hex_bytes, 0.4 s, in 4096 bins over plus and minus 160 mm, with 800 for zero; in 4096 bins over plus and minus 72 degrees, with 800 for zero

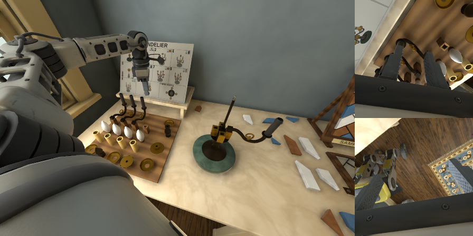R 439 69 -145, 0 100 0, 80 0 -60, 110. L -151 305 517, -1 100 -2, 15 -2 -99, 36. Base. Head 36 44. Camera 509, 0 69 72, 100 0 0

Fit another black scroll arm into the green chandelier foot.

8008008008008008000006586BA9308087FA787ACE800800800800800
